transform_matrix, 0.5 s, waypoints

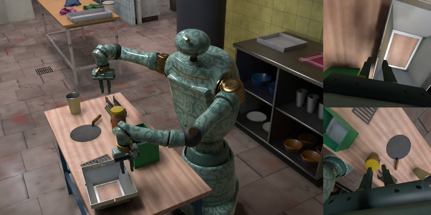R 455 -332 290, 0 0 -100, 68 -73 0, 26. L 627 76 97, 0 0 -100, 94 -35 0, 30. Base. Camera 1276 1130 1111, -55 -67 -49, -76 65 -4
right matrix: 0.733 0.680 0.002 0.455 0.680 -0.733 0.002 -0.332 0.003 0.000 -1.000 0.290; gripper: 0.026
left matrix: 0.346 0.938 0.001 0.627 0.938 -0.346 -0.001 0.076 -0.001 0.001 -1.000 0.097; gripper: 0.030
base: 0.000 0.000 0.000

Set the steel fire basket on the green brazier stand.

left matrix: 0.346 0.938 0.003 0.627 0.938 -0.346 -0.002 0.076 -0.001 0.003 -1.000 0.083
